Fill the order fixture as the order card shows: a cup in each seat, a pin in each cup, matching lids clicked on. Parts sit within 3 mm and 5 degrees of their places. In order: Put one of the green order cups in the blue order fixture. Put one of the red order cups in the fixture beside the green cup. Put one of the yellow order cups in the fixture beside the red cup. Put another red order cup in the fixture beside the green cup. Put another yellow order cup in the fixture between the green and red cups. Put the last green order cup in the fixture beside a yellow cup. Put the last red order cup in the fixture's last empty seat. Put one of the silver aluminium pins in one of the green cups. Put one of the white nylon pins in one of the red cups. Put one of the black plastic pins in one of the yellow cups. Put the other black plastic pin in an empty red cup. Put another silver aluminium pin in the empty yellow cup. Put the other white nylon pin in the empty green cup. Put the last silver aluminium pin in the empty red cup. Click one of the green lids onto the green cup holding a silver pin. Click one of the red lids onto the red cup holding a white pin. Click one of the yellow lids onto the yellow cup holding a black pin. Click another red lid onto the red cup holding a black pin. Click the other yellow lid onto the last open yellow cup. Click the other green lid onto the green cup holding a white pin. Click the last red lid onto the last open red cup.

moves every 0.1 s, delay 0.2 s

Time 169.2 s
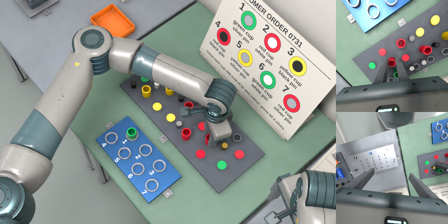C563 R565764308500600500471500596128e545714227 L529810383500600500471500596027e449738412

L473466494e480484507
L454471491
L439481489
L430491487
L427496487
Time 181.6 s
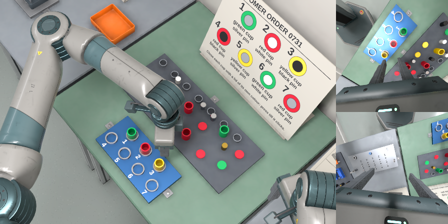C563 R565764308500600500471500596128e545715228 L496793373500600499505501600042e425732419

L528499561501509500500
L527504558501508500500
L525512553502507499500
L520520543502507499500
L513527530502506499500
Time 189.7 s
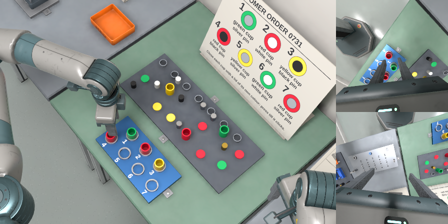C563 R565764308500600500471500596128e545715227 L460795389500600500504500600042e378737416

Re499500503 L553496549501495500500e545495508
L553498550501495500500
L553498551501495499500
L552502550501495499500
L550509547502495499500
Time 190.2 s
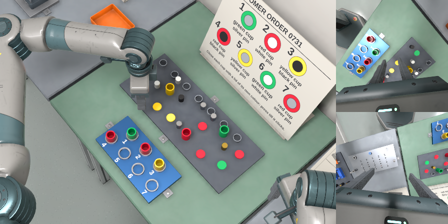C563 R565764308500600500471500596128e545714227 L480792408499600499497501600042e395736419

L542517539502496499500
L530525528502496500500
L517527517
L508524509
L503517503501499499500
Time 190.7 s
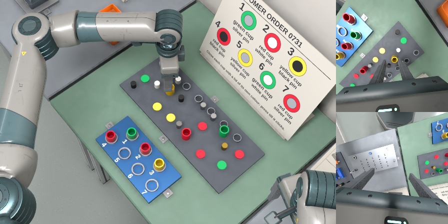C563 R565764308500600500471500596128e545714227 L498798424499600499491501600042e412735420

hold
hold
hold
hold
hold
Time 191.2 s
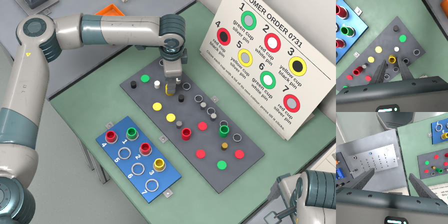C563 R565764308500600500471500596128e545714227 L499803426500600500490500600042e414737420

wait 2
L499501499
L499504499
L499510499
L499514499
L499515499
L499513499
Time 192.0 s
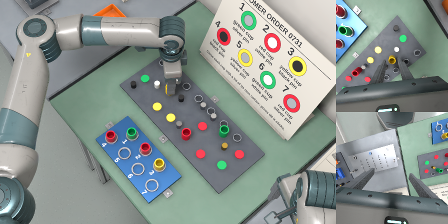C563 R565764308500600500471500596128e545714227 L499806426500600500490500600042e414737420

L499509499
Le503499500
L500501499
hold
hold
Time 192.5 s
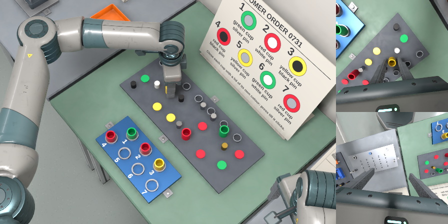C563 R565764308500600500471500596128e545714227 L499810426500600500490500600042e414739420

L499499499500500500477
hold
hold
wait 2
L500499499501500500490
hold
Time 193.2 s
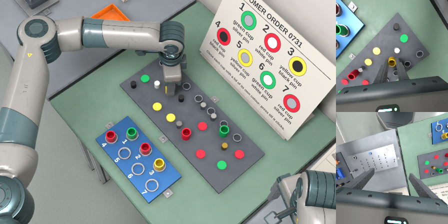C563 R565764308500600500471500596128e545714227 L499810426500600499490500600027e414738420

hold
L499499499500500500500
hold
hold
hold
hold
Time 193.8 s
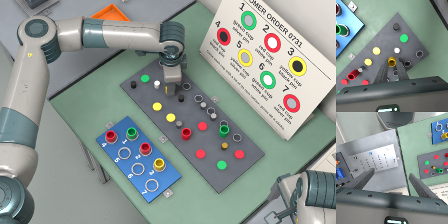C563 R565764308500600500471500596128e545714227 L499810426500600500490500600027e414738420

L499493498
L498486497500499500500
L495474490500497500500
L489466481500495500500
L480469467500494500500
L471478455500493500500
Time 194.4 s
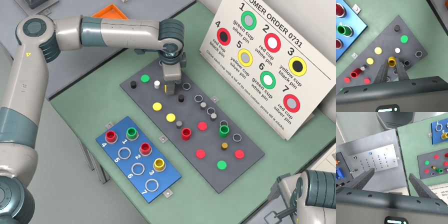C563 R565764308500600500471500596128e545714227 L498806425500600500488500599027e413737420

L466487446500493500500
L463494441499492500500
L462497439499492501500
L462499439499492501500
L462499439499492501500
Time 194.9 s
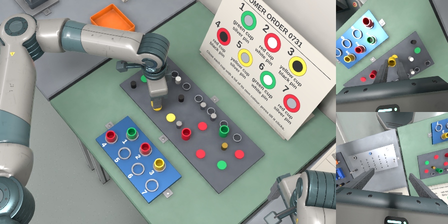C563 R565764308500600500471500596128e545714227 L487799406501600501478499598027e403736420

L462499439499492501500
L463500441499493501500
L466502445499493501500
L472507455498494500500
L479512466498495500500
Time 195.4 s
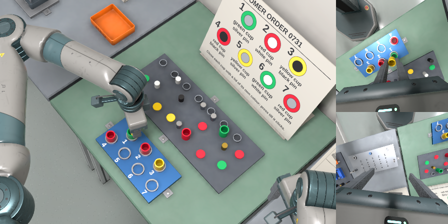C563 R565764308500600500471500596128e545714227 L472799383500600501468499595027e396736419

L486514479
L493513488
L497508494
hold
hold
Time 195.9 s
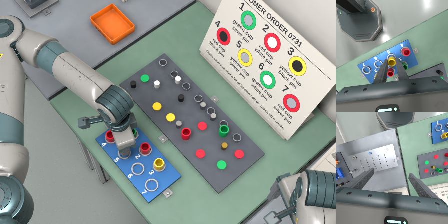C563 R565764308500600500471500596128e545714227 L466804372500600500463500593027e395737419

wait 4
L499502499
L499506499
L499510499
L499512499
L500511499
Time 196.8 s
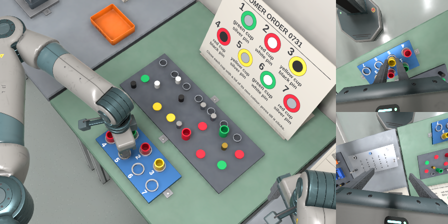C563 R565764308500600500471500596128e545714227 L465805372500600500463500593027e395738419

L500508499
hold
hold
hold
hold
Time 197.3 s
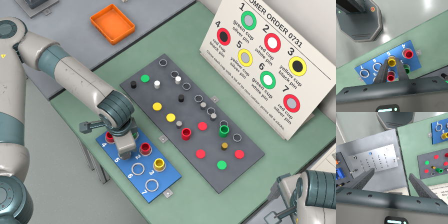C563 R565764308500600500471500596128e545714227 L465809372500600499463500593027e395739419

L499500499501500500512
hold
hold
L499499498500500500500
L499496498
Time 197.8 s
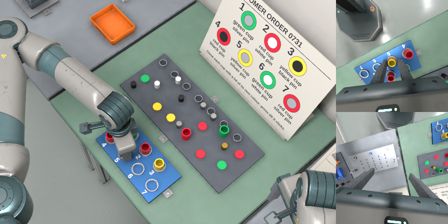C563 R565764308500600500471500596128e545714227 L465810372500600500463500593039e395739419

L500490499
L506482501500499500503
Re499502503 L516473503500497500500e516492502
L530472506500495500500
L546478510500494500500
L557487512500494500500
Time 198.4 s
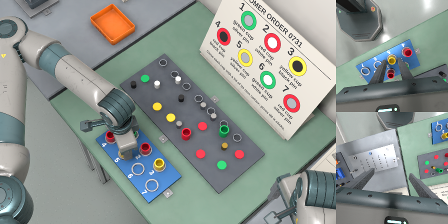C563 R565764308500600500471500596128e545714227 L467805373500600500462500593042e396738419

L563493514500494500500
L566497514501494500500e556495498
L566498514501493500500
L567499514501493499500
L567499515501493499500
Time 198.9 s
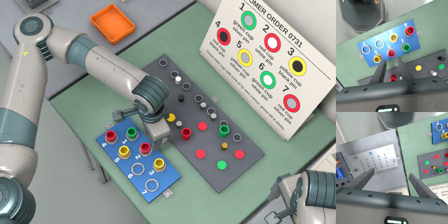C563 R565764308500600500471500596128e545714227 L489800378499600499455500589042e415735420

L567499515501493499500
L567499515501494499500e554499486
L565499514501494499500e552497484
L561500514501494498500
L554502512501494498500
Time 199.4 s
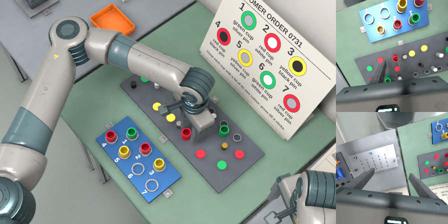C563 R565764308500600500471500596128e545714227 L516800384499600499446500584042e437734416

L545505510501495499500
L533507507
L521508504501498499500
L510507502
L504504501
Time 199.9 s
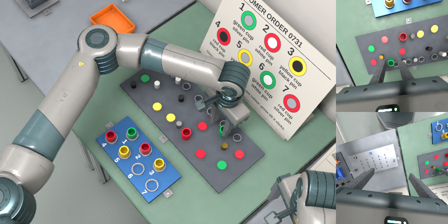C563 R565764308500600500471500596128e545714227 L537801389499600499440500580042e454734410

hold
hold
hold
hold
hold
hold
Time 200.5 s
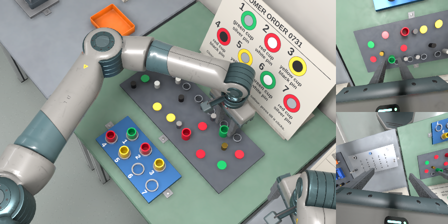C563 R565764308500600500471500596128e545714227 L540803390500600500440500580042e456735409

L499501498
L499504498
L499510498
L499515499
L499516499
L499513499
L499509499
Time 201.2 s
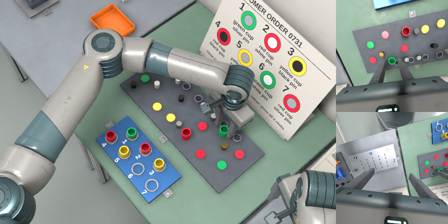C563 R565764308500600500471500596128e545714227 L540806390500600500440500580042e456737409

hold
hold
L500500499
L500499499500500500477
hold
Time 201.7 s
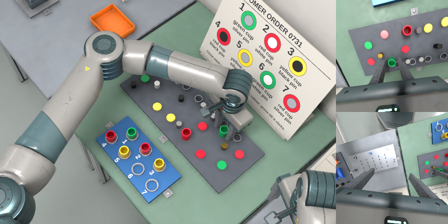C563 R565764308500600500471500596128e545714227 L539810390500600500440500580042e456739409

hold
hold
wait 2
L499492498500499500500
L497484498500498500500e501492499
L489470494500496500500e496486502
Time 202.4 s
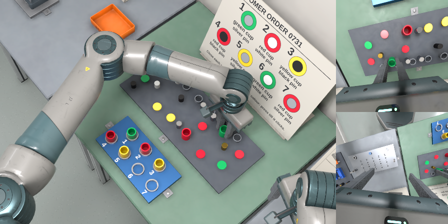C563 R565764308500600500471500596128e545714227 L540810390500600500440500580027e456739409

L478462489500494500500e486481506
L462465482500492500500
L447476475500491500500
L437487470500490501500
L432494468500490501500
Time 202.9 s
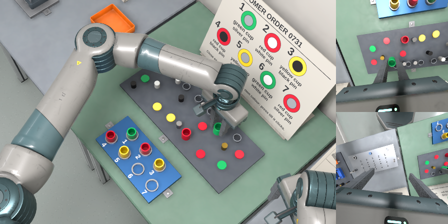C563 R565764308500600500471500596128e545714227 L532799386501600500434500575027e452733411

L430498467499490501500
L429499467499490501500e458501511
L429499467499490501500e458501510
L430499467499490501500e460500508
L432501467499490501500e464503506
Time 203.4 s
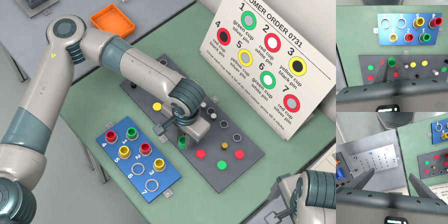C563 R565764308500600500471500596128e544714227 L506797374501600501424500565027e434733417

L436504469499490501500e466504505
L446510474499492501500e473506503
L458516479499493501500e480507502
L473518486499495501500
L485516492
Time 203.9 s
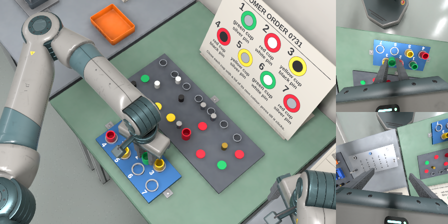C563 R565764308500600500471500596128e545714227 L481799363501600500417501555027e419734419

L493510496500498501500
hold
hold
hold
hold
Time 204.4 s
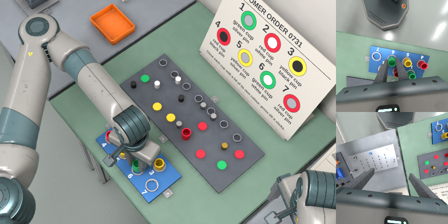C563 R565764308500600500471500596128e545714227 L476804360500600500414500552027e416736420

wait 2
L500502499
L500505499
L500509499
L499512499
L499511499
L499509499
hold
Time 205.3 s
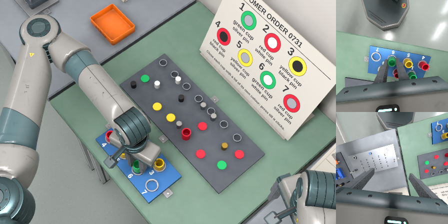C563 R565764308500600500471500596128e545714227 L476807360500600500414500552027e416737420

hold
hold
hold
hold
L500499498500500500512
hold
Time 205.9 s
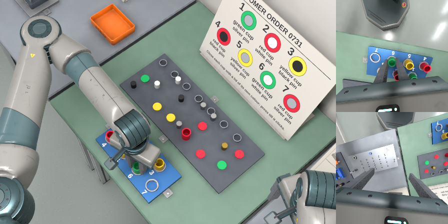C563 R565764308500600500471500596128e545714227 L476810360500600500414500552027e416738420

hold
L499499499
L499498499
L499494499
L500487500500499500503
L504475502500496500500
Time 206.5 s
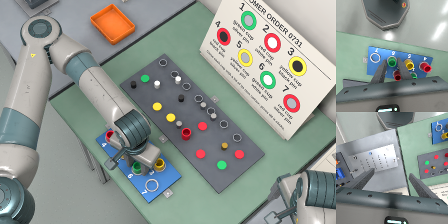C563 R565764308500600500471500596128e545714227 L476809360500600500414500552039e416738420

L509464507500492500500
L522463516500490500500
L534469525500488500500
L544480533500487500500e517491498
L550489538501486500500
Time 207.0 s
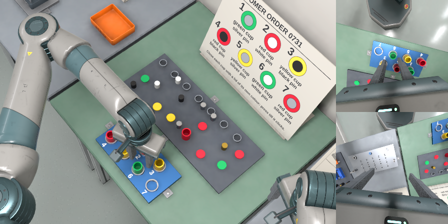C563 R565764308500600500471500596128e545714227 L480799363500600500410500545042e416735420

L552495540501486500500
L552498540501487499500
L549501538501487499500
L545505534501489499500
L533514525501491499500
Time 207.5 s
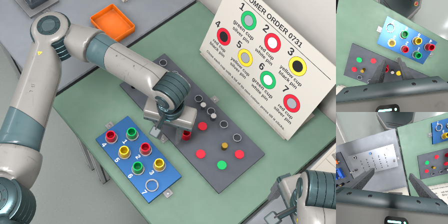C563 R565764308500600500471500596128e545714227 L500795379499600499404499527042e424733419

L521520516501494499500
L509521508
L503516503e504504499
L501509500
hold
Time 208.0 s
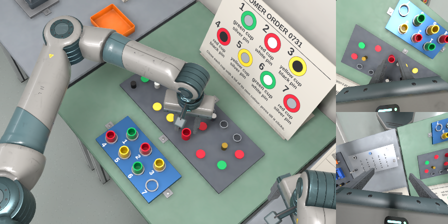C563 R565764308500600500471500596128e545714227 L511802387499600499401500517042e431735418

hold
hold
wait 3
L499501499
L499505499
L499511499
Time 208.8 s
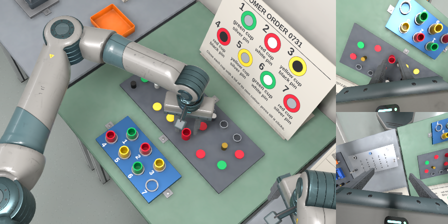C563 R565764308500600500471500596128e545714227 L511803387500600500401500517042e431735418

L500515499
L500515498
L499513498
L499509498
L499505499
